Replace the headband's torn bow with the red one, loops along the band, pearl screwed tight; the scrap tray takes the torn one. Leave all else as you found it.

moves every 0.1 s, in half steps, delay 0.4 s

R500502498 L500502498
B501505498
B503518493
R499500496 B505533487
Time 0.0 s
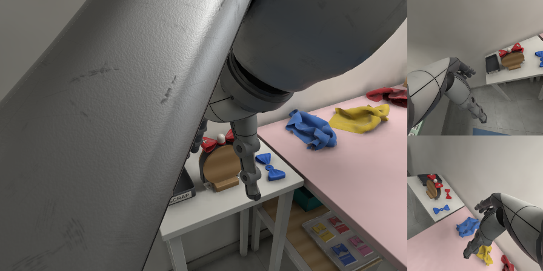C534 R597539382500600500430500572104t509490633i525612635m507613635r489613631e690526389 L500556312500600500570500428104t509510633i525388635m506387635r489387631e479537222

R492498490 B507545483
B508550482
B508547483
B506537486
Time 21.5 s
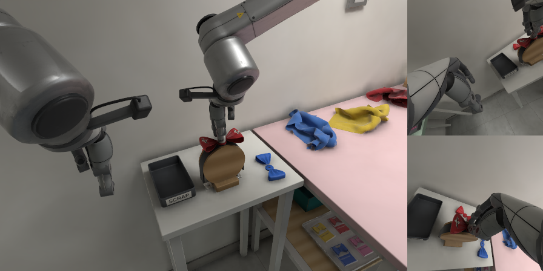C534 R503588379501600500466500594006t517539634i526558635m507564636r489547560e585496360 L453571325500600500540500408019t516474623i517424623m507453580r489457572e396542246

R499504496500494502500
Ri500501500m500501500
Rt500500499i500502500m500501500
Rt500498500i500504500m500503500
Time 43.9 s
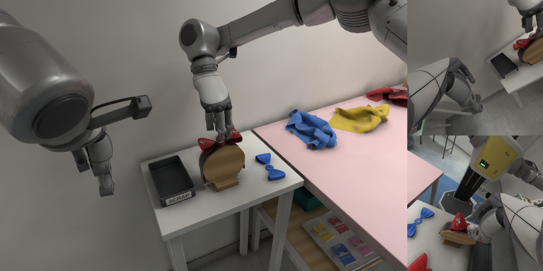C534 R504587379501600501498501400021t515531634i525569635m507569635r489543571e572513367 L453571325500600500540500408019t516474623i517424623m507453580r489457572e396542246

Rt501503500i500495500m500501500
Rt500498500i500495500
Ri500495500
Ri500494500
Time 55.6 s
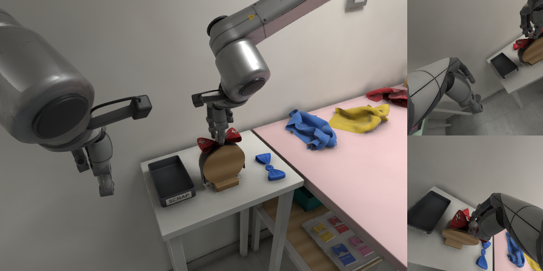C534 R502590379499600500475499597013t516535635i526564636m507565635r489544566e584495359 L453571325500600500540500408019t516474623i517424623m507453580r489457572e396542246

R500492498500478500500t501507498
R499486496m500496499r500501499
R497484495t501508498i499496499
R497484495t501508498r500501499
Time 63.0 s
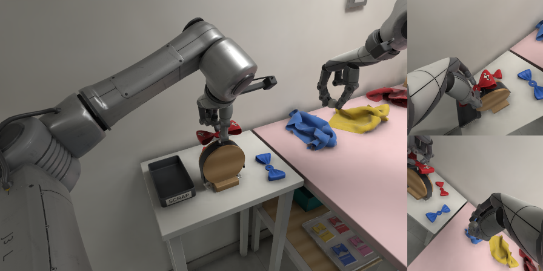C534 R575576388500600500449500586013t516535634i525564636m507565636r489546562e668520331 L502588379500600500533500405007t517465622i519431624m507452572r489455565e435550307

hold
hold
hold
hold
L501500496
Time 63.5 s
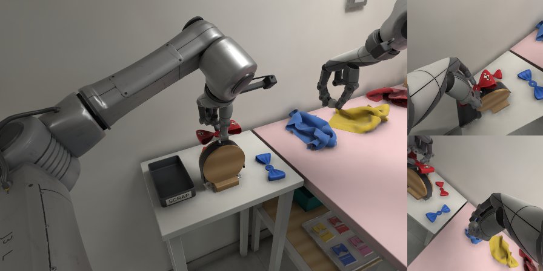C534 R575576388500600500449500586013t516535634i525564636m507565636r489546562e668520331 L502588379500600500533500405007t517465622i519431624m507452572r489455565e435550307

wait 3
L490500498498490500500
L482500498498476500500
L467500500497458497500
L454500501493442496500e534480520
L446500502491430494500e535460519
L442498503491424494500e536440515
L438496502494424492500t500496499i500505498e536434513
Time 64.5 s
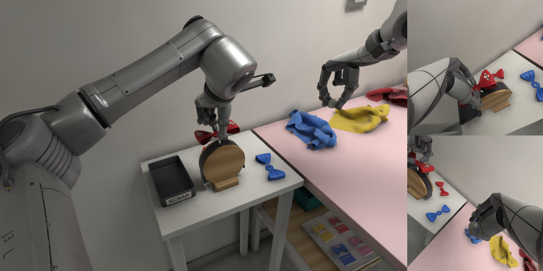C534 R575576388500600500449500586013t516535634i525564636m507565636r489546562e668520331 L499588379501600499548498412007t517465622i519431624m507452572r489455565e436549308

L440502502496424493500r500500499e537444511
L442514501496428493500t500495499i501506498m500500499e538458513
L447532500496432493500t500495499m500500498r500499498e538474515
R497500495500498500500 L452556501498440491500t500494498e532504520
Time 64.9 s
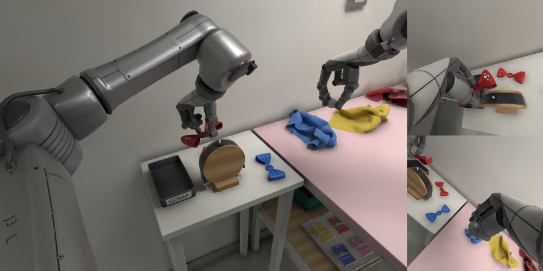C534 R575576388500600500449500586013t516535634i525564636m507565636r489546562e668521331 L488588380509599495585490448007t517465622i518431624m507452572r489455565e439538308

L457578500500446492500t500494498
L461590499501452494500t500494498m500500499r500500499
L466588498501456496500
L474568496501468496500
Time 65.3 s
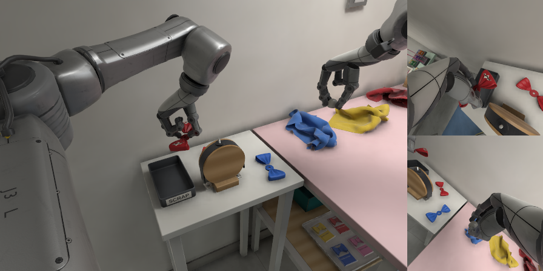C534 R575576388500600500449500586013t516535634i525564636m507565636r489546562e668521331 L478592381516599498598484490007t517465623i518432624m507452571r489455563e441532308

L482546496500478498500
L491522496t500495499i500505498
R499500496 Lt500496499i500503498m500500501r500500501
Lt500496499m500500502r500500502
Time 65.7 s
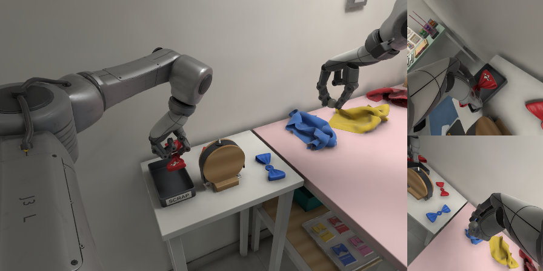C534 R575576388500600500448500586013t516535634i525564636m507565636r489546562e668521331 L470611382520598505595480525007t517465623i519432624m507452570r489454562e440543309

Lm500500503r500501502
Lr500501502
hold
hold
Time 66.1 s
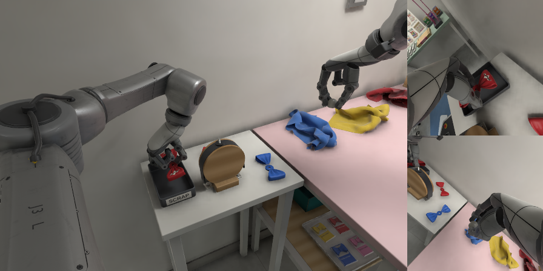C534 R575576388500600500448500586013t516535634i525564636m507565636r489546562e668521331 L469614382520598506593480529007t517465623i518432623m507452571r489455563e440545310

L499506496502500499500
L499516494
L499528494
L499534494
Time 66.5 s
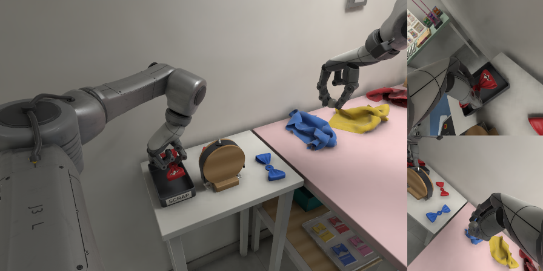C534 R575576388500600500448500586013t516535634i525564636m507565636r489546562e668521331 L469614382520598506593480529007t517465623i518432623m507452573r489455565e440544310

L499536496
L499532496
L499524496
L499516496t500497499i501503499
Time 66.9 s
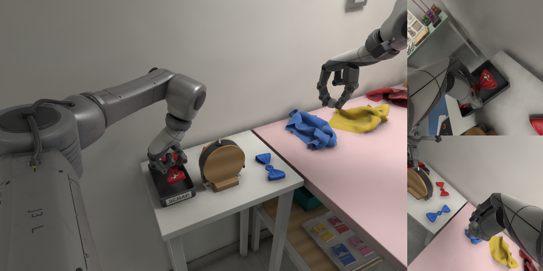C534 R575576388500600500448500586013t516535634i525564636m507565636r489546562e668521331 L469618381520598507593479529007t517465623i518432623m507452573r489455565e439547310

Lt500499500i500501500
Lt500501500i500499500
hold
Lt500502500i500498500
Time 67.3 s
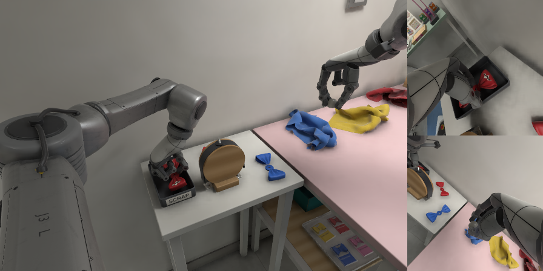C534 R575576388500600500448500586013t516535634i525564636m507565636r489546562e668521331 L469624381520598507593479529007t517465623i518432623m507452573r489455565e439550310

Lt499505499i499496500m500500503r500501503
Lt499508499i499493500m500501505r500501504
Li499494500m500501505r500501505
Lm500500504
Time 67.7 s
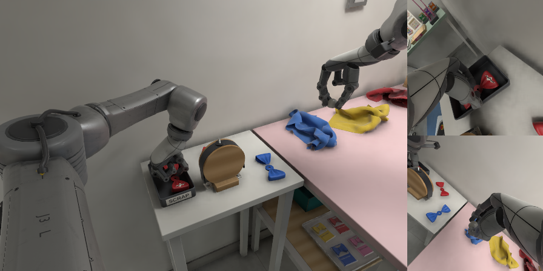C534 R575576388500600500448500586013t516535634i525564636m507565636r489546562e668521331 L469624381520598507593479529009t517466623i518430623m507452573r489456565e439550310

Lt500502500i500500501r500500502
Li500501500
Lt500501500m500500501r500500501
hold
